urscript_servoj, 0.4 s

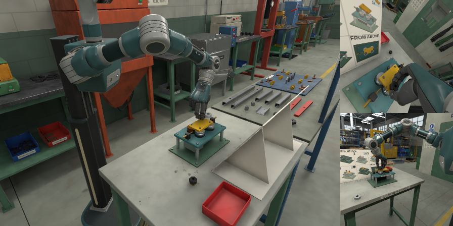R joints 113 5 -131 79 113 -96 163, 541 -58 138, -2 1 -100, -25 -97 0, 19, tips 16 28 124, 23 63 125, 6 61 124, -10 40 61, -21 40 56. Torso joints 719. Base. Camera 584 -860 566, -20 86 -46, 98 21 -3
servoj([1.9738, 0.0928, -2.2796, 1.3764, 1.9801, -1.6806, 2.8374])
rq_move(204)
set_thumb([0.016, 0.028, 0.124])
set_index([0.023, 0.063, 0.125])
set_middle([0.006, 0.061, 0.124])
set_ring([-0.010, 0.040, 0.061])
set_little([-0.021, 0.040, 0.056])
set_torso([0.719])
set_base([0.000, 0.000, 0.0000])

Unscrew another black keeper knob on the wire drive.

servoj([1.9910, 0.3152, -2.1520, 1.8100, 1.3940, -1.4912, 2.3371])
rq_move(244)
set_thumb([0.016, 0.051, 0.116])
set_index([0.022, 0.050, 0.121])
set_middle([0.005, 0.051, 0.120])
set_ring([-0.010, 0.041, 0.057])
set_little([-0.021, 0.041, 0.053])
